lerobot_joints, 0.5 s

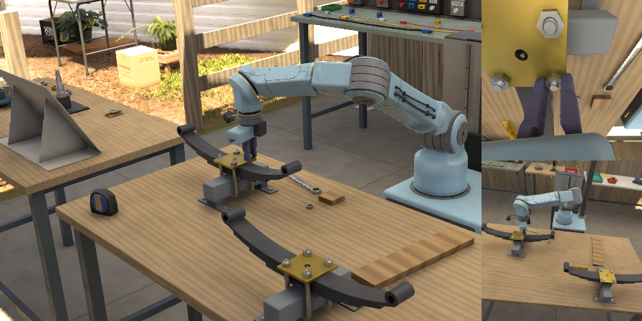R joints -11 56 -79 92 27 96 153, 513 -279 123, 0 0 -100, -98 -22 0, 16. Torso joints 475. Camera 1645 1115 824, -57 -73 -37, -77 64 -7
{"j1.pos": -10.6, "j2.pos": 55.7, "j3.pos": -79.4, "j4.pos": 92.3, "j5.pos": 26.7, "j6.pos": 95.7, "j7.pos": 152.9, "grip.pos": 22, "t1.pos": 475.1}

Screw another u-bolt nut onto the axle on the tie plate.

{"j1.pos": -10.6, "j2.pos": 55.4, "j3.pos": -79.5, "j4.pos": 92.1, "j5.pos": 26.4, "j6.pos": 96.0, "j7.pos": 153.0, "grip.pos": 36, "t1.pos": 475.3}
